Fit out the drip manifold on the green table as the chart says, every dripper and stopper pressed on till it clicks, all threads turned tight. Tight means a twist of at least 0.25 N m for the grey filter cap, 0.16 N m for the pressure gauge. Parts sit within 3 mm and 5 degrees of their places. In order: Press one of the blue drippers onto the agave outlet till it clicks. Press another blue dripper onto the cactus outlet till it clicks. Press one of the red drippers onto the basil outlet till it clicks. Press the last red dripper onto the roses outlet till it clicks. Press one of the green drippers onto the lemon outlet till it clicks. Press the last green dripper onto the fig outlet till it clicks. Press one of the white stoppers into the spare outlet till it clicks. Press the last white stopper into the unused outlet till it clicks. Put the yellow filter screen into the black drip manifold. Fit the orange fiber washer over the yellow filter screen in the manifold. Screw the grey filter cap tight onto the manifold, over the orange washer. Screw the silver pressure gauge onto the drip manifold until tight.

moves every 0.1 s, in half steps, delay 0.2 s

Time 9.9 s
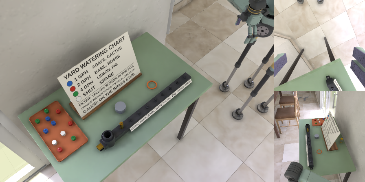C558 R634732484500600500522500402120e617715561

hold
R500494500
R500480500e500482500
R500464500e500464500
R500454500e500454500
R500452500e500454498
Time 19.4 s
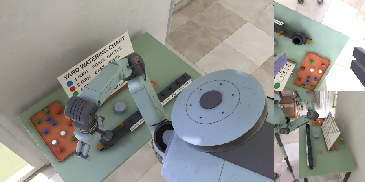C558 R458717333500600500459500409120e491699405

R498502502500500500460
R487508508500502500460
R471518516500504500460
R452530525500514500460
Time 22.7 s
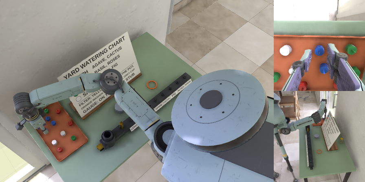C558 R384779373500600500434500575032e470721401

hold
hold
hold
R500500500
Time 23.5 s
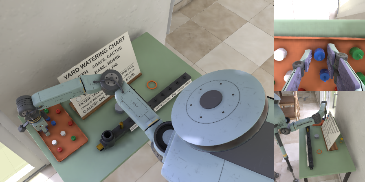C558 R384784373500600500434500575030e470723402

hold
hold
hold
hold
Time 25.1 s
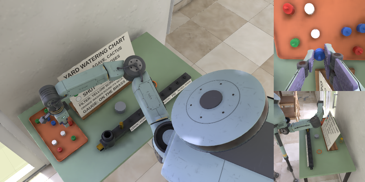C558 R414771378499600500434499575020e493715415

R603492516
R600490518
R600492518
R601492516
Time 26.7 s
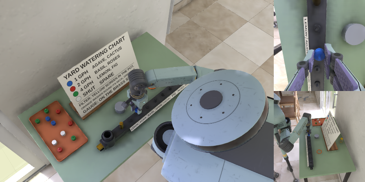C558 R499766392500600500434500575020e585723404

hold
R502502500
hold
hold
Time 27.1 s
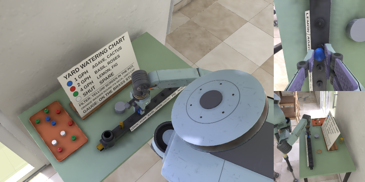C558 R501768393500600500434500575020e589725402

hold
R494500497
R490502496
R494504497
R498506500
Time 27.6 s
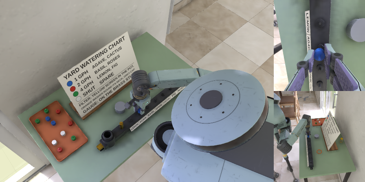C558 R501769393500600500434500575020e589725403

R500510500
R500516500
R500518500
R500518500
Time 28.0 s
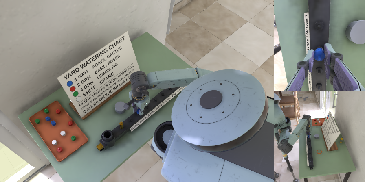C558 R500770392500600500434500575020e588725403

R500518500
R500524500
R500526500
R498522500
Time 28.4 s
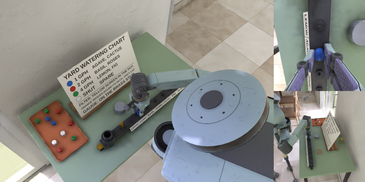C558 R500772392500600500434500575020e588727403

R498508500
R498496500
R500492500
hold
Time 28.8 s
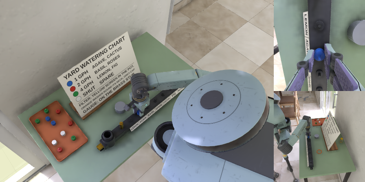C558 R500773392500600500434500575020e588727403

hold
R498492500500500500512
hold
hold
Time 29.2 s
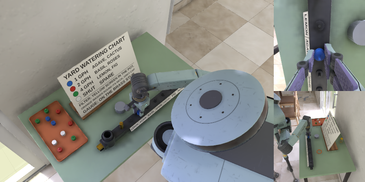C558 R500773392500600500434500575020e589727403

hold
hold
hold
R500490500
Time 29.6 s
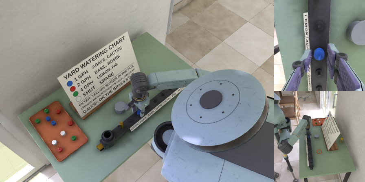C558 R500771392500600500434500575032e588726403

R500470500
R488450500
R470434497500502500500
R444436495500506500500e442432519
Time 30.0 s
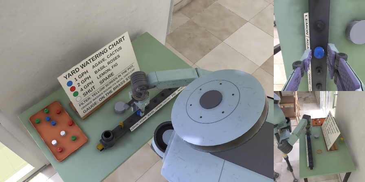C558 R500768392500600500434500575032e588725403

R418454493500514500500e419430528
R402474492500522500500e395458546
R396492493500530500500e386486555
R396504493500534502500e385496548
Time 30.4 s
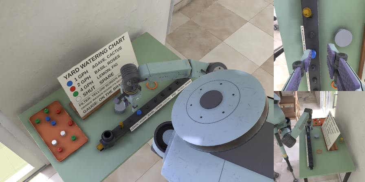C558 R488755391500600500438500579032e575712408

R394510493500536502500e382506542
R396514492500536502500e391498525
R392518493500536502500e390502519
R394518493502536502500e390510515
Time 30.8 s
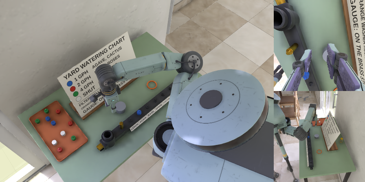C558 R465755390501600500459500591032e549710418

R396520492502536502500e398504504
R396522493500538502500e397510498
R394522493500538502500e397524498
R398522494502536502500e403518489
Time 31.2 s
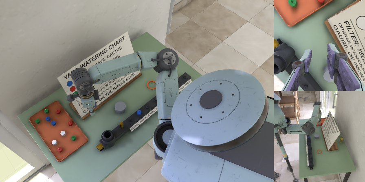C558 R442758388501600500485500599032e525710420

R396522493502536502500
R396524493502534502500
R394526493500532502500
R400530494500524502500
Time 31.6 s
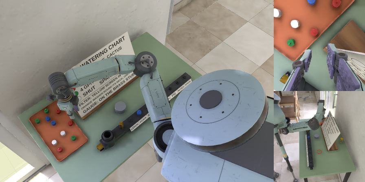C558 R419763386501600500513500599032e503713417

R414534494502514502500
R436534496502508502500
R462534500
R482526501
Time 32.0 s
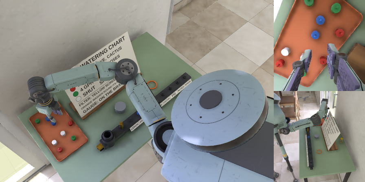C558 R397769384501600500531500595032e483716409

R494512501
hold
hold
hold
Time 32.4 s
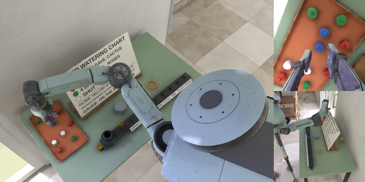C558 R392774384500600500532500595032e479719407

hold
R500514500
R500528500
R502538500
R502540500
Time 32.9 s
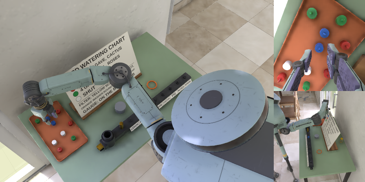C558 R392775384500600500532500595032e479719408

R500534500
R500524500
R500512500
hold
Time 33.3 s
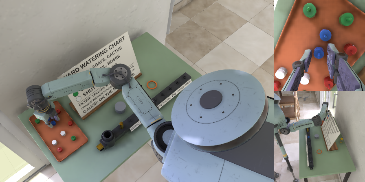C558 R392783384500600500532500595032e479723409

hold
R500500500500500500468
hold
hold
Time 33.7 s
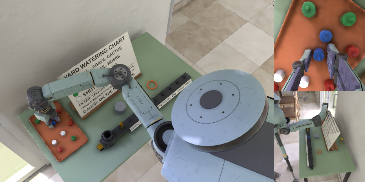C558 R392784384500600500532500595032e479724409

hold
hold
hold
R500496500
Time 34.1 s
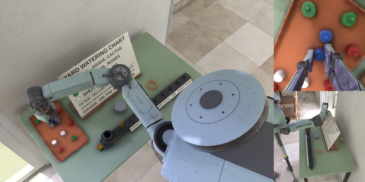C558 R392784384500600500532500595020e479724409

R500480498
R506464499
R534460501500496500500
R566462504500492500500
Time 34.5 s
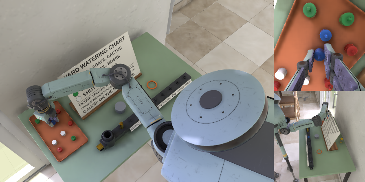C558 R392781384500600500532500595020e479723409

R588468506500482500500
R598474506498472498500
R601476504498462498500
R602476506500454498500
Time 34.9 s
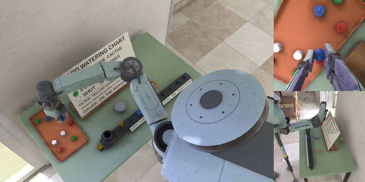C558 R408774385499600501522500598020e491717414

R604478508500450498500
R601480512499450496500
R600482518499450496500
R601482524498448498500
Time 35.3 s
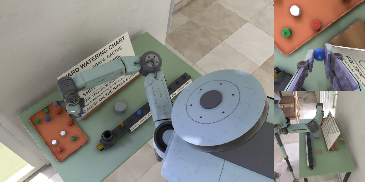C558 R430768386499600501488499599020e511715421

R599484530498450498500e593534513
R600486536500448498500e603518500
R597488542500448498500e609504489
R594488545500450498500e607498479
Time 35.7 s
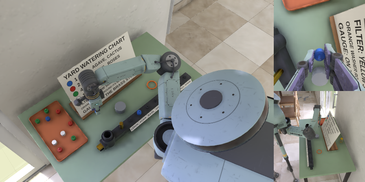C558 R452765392499600500451500587020e532720424

R593492553500450498500e608500471
R588494557498450498500e603496464
R586496556498456498500e598490455
R584498556500464498500e590496454
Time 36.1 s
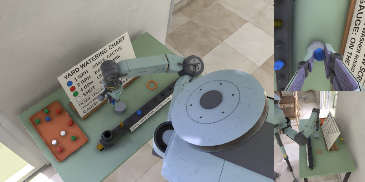C558 R472763403499600500422499563020e557721420

R577506551502476500500e578506456
R566512545500486500500e564496455
R544518529500494498500e542494468
R522518516
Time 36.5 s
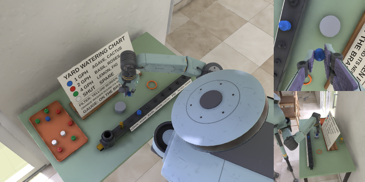C558 R490763415499600500409499542020e577721410

R509514507
R504506503
R502502500
hold
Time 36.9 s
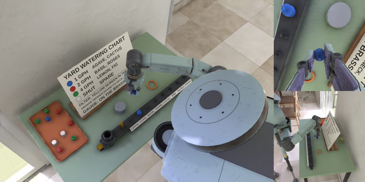C558 R495766418500600500409500541020e583721406

hold
B500500499
B499504492
B499510478
B499518463
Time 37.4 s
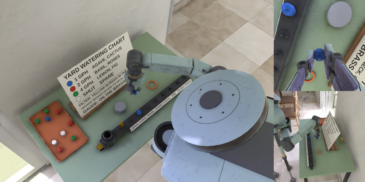C558 R495766418500600500409500541020e583721406

B498524450
B498529441
B498532435
B498533433
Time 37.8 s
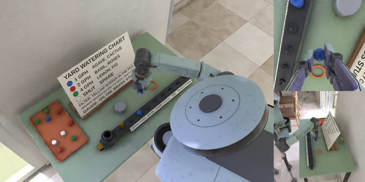C558 R506766420500600500415500552020e590721399

B499532434
B499528442
B499523450
B499517463
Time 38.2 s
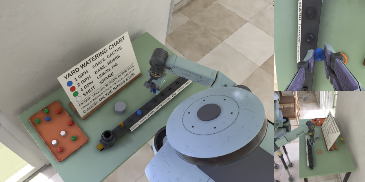C558 R523766420500600500427500568020e601721382

B499510478
hold
hold
R503502505 B500500500
